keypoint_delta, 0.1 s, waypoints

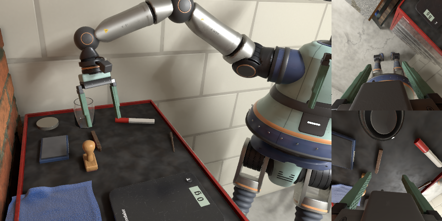R -156 396 670, 21 95 -23, 81 -4 58, 80. L 383 233 500, 0 100 0, -93 0 38, 80. Camera 473, 3 47 88, 100 -7 0

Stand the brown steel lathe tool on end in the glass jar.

R473504513466503521482510495 L500500500
